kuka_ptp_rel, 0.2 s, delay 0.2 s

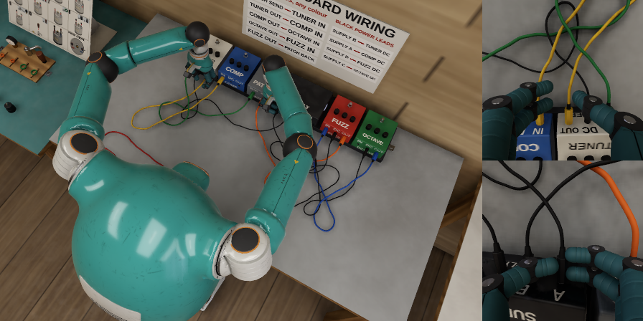R joints 90 20 -68 49 72 -94 -48, 586 -75 863, 0 -19 -98, -7 98 -19, 6, tips 0 -13 129, 12 11 130, -12 10 130. L joints 74 49 -47 87 -106 102 134, 531 204 919, 1 1 -100, 6 100 1, 22, tips 0 20 145, 12 -19 147, -12 -19 147. Torso joints 467. Base. Camera -136 -279 2087, 37 17 -91, 49 -87 4

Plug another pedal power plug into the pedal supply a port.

R: PTP_REL {A1 -0.27, A2 0.54, A3 0.04, A4 1.47, A5 -0.01, A6 -0.27, A7 0.83}
R: GRIP(0.0)
R: SET_thumb({thumb_x 0.0, thumb_y 1.0, thumb_z -1.0})
L: GRIP(21.9)
